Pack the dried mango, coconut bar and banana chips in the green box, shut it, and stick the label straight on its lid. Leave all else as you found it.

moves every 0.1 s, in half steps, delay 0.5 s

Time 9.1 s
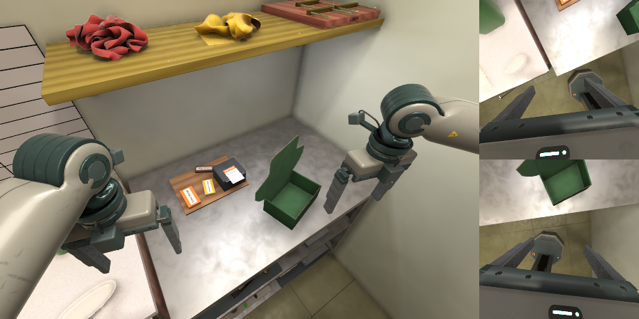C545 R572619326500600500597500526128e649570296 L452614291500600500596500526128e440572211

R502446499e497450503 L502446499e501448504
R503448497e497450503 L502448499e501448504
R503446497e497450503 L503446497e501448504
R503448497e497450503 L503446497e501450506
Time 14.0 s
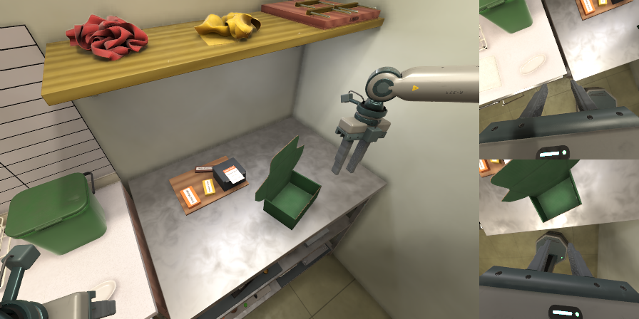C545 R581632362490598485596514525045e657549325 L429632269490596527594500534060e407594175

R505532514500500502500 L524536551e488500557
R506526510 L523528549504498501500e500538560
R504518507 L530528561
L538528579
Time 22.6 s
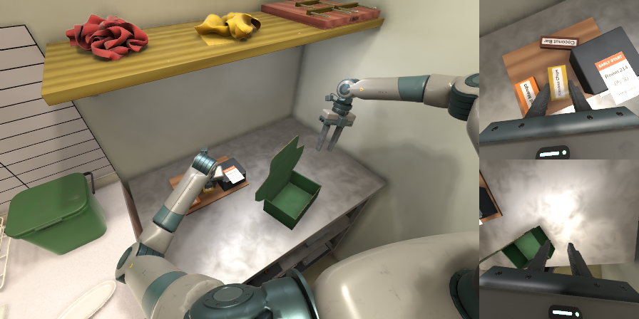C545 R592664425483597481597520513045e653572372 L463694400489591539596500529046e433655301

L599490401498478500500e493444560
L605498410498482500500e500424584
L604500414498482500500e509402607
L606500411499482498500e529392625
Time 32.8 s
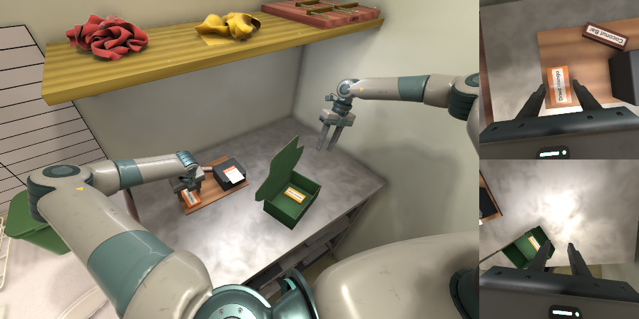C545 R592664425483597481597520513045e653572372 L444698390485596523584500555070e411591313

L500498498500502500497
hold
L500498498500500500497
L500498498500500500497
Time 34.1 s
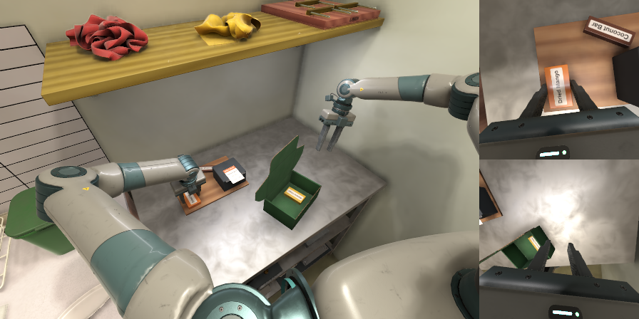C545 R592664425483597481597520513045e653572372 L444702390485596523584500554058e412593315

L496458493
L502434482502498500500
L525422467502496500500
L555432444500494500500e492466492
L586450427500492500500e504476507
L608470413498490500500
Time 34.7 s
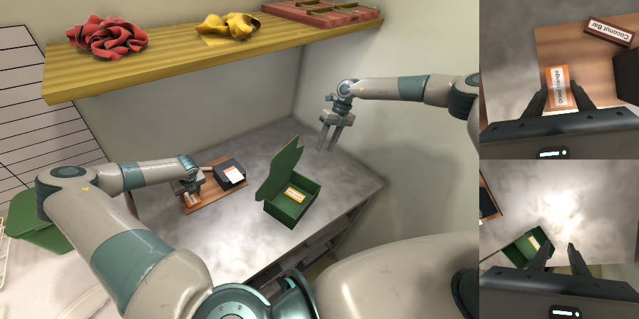C545 R592664425483597481597520513045e653572372 L444701390485596523584500554057e412593314

L619478410498488500500
L621480408498488500500
L621482408500488500500e541506558
L622482407500488500500
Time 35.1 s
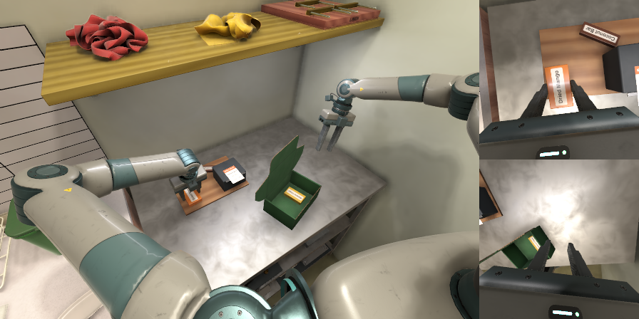C545 R592664425483597481597520513045e653572372 L449689384485596523583500556057e409588310

L622482407500488500500
L622480407498488500500
L621480408498488500500e591520590
L620482408498488500500e607526592
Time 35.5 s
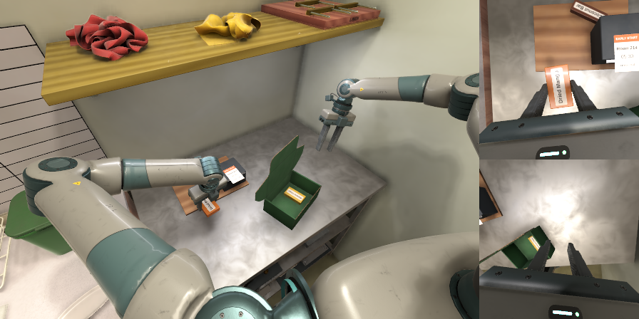C545 R592664425483597481597520513045e653572372 L469685368483596522579500562057e412587314

L621482410500488500500e624526597
L626480430500488500500
L634484459498488500500
L630486507498490500500
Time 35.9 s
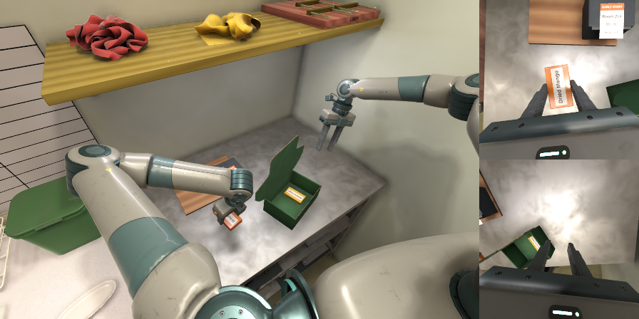C545 R592664425483597481597520513045e653572372 L491682352481596521574500568057e422589327

L618494556e608498547
L601498593
L589500615
L581500621
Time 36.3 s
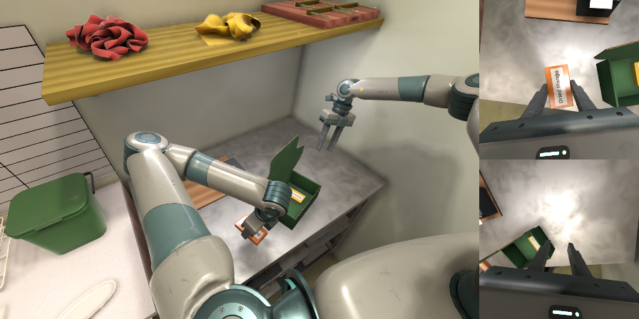C545 R592664425483597481597520513045e653572372 L512679339480596520569500573057e443594344

L578500624
L571500614
L556500592502500499500e553498511
L536500562e537498507
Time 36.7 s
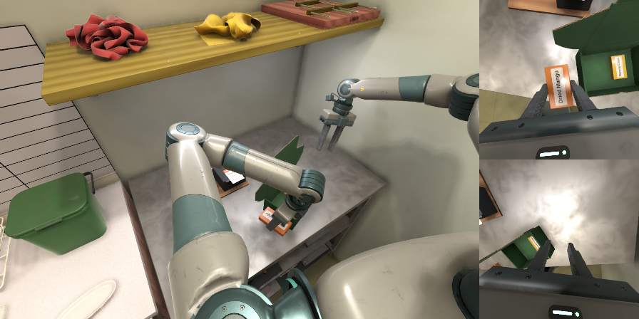C545 R593664425483597481597520513045e653572372 L533678349479596517566501575057e465595354

L517498533e514494503
Le502500500
hold
hold
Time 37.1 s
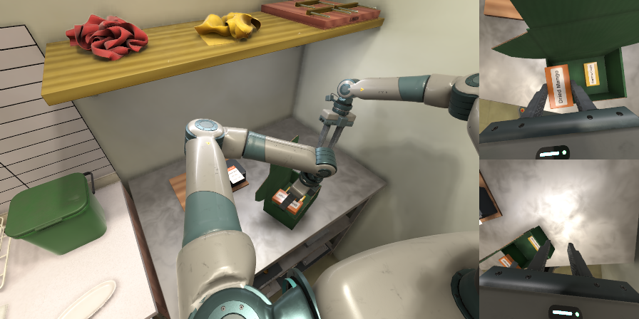C545 R593664425483597481597520513045e653572372 L547678369478596517566502575057e477595358

hold
hold
hold
L494498499
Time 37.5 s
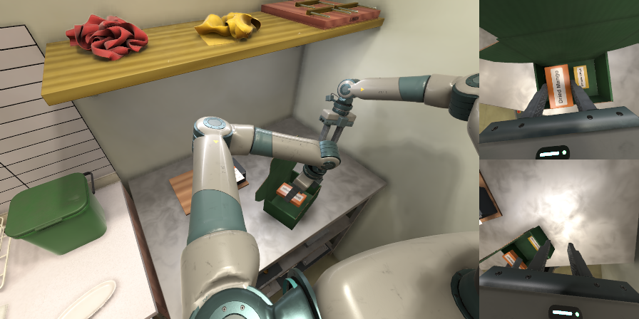C545 R593664425483597481597520513045e653572372 L550679375479596517566501575057e482594359

hold
hold
hold
hold
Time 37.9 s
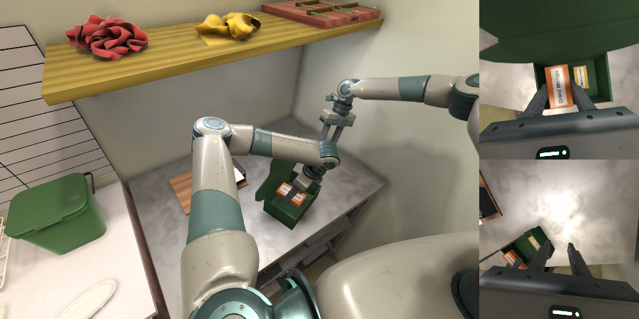C545 R593664425483597481597520513045e653572372 L550679376479596518566500575057e482594359

L499524498
L496552499
L492582500
L489592503e502560492
L491586502e504554493
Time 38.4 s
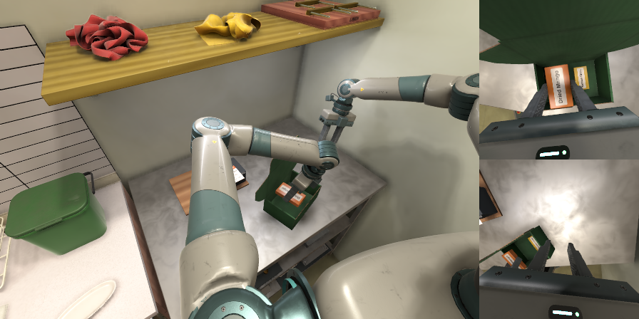C545 R593664425483597481597520513045e653572372 L550679376479596518566500575057e481594358

L494570501e506544493
L498554500e503532495
L499542498e503528495
L499526498
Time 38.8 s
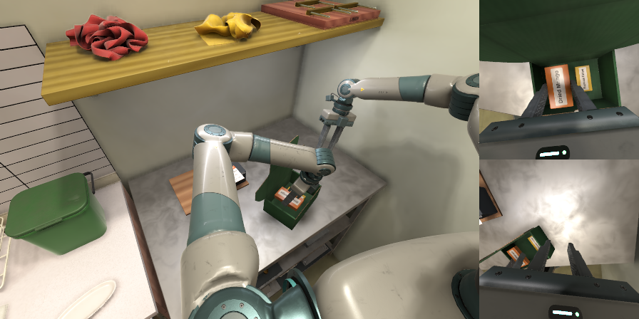C545 R593664425483597481597520513045e653572372 L549688376479596518566501575057e482599358

hold
hold
hold
hold
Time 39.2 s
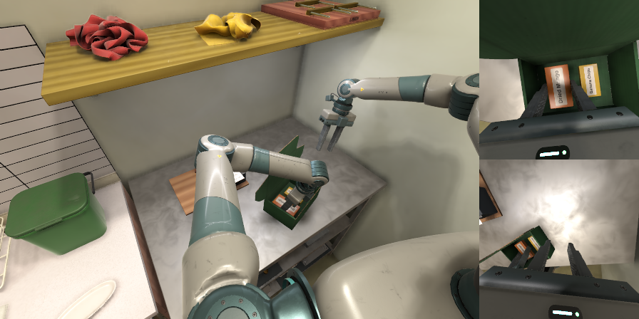C545 R593664425483597481597520513045e653572372 L548701377479596518566501575057e483607357

hold
L499498498500502500511
hold
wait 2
L498482500
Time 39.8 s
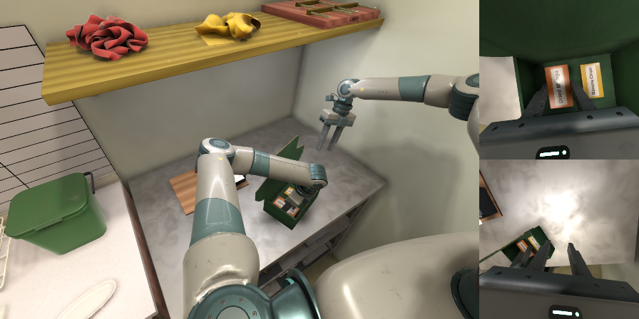C545 R593664425483597481597520513045e653572372 L548704377479596518566500575057e483610356

L498452500
L499412498
L499376496e487426509
L491358487e475408508
L475358469e467408502
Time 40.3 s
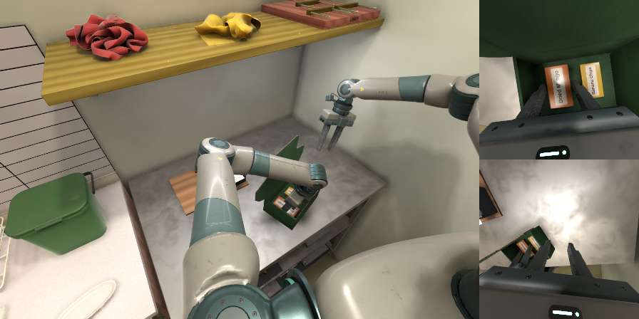C545 R593664425483597481597520513045e653572372 L548704377479596518567500575068e483610356

Re491506504 L455372441500498500500e446416493
L435384420
L425396405
L419400402
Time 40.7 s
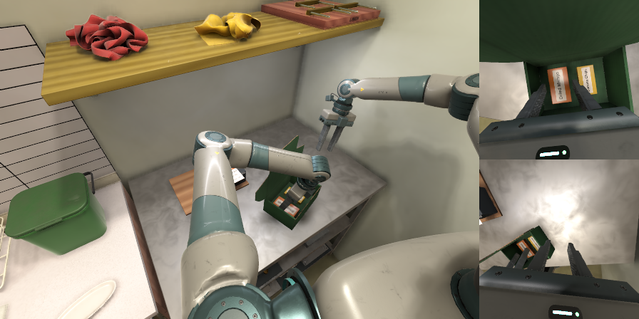C545 R593664425483597481597520513045e653572372 L548691377479596518567500575068e481602357

L411404410498504501540
L399408426496512501540
L385418457494524499540
L371436497492538498520
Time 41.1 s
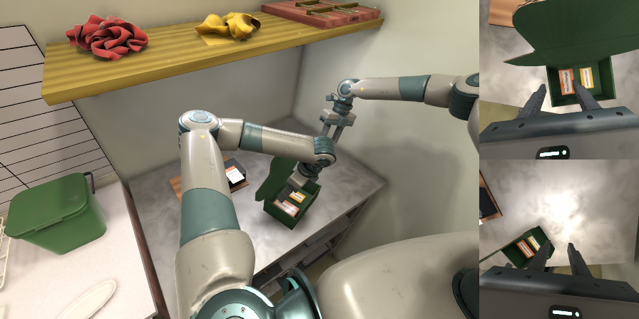C545 R593664425483597481597520513045e653572372 L542668369480596519566499575068e473586357

L365456537490546498500e337488392
L366476566490552498500e355504388
L378496587492548498500e384518401
L389516600494544499500
